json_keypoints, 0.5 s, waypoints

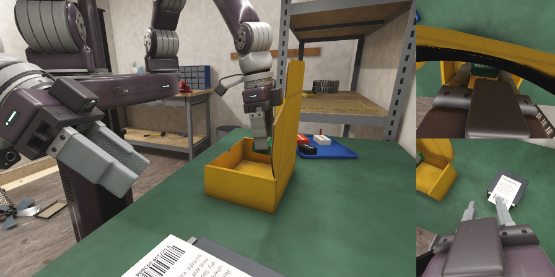R 396 -348 1015, 71 28 -65, 46 -88 12, 44. L 489 -21 969, 17 -1 -99, -5 -100 0, 59. Base. Camera 582 -517 1126, -42 86 -29, 90 43 -2
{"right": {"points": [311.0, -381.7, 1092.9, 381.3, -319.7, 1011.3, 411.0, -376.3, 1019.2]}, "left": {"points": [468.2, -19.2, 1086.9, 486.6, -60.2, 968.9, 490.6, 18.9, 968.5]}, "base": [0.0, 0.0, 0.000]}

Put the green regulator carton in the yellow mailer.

{"right": {"points": [310.9, -381.5, 1092.9, 381.2, -319.4, 1011.4, 410.9, -376.0, 1019.3]}, "left": {"points": [475.8, -30.4, 1010.4, 494.6, -70.1, 892.7, 499.0, 4.2, 891.9]}}
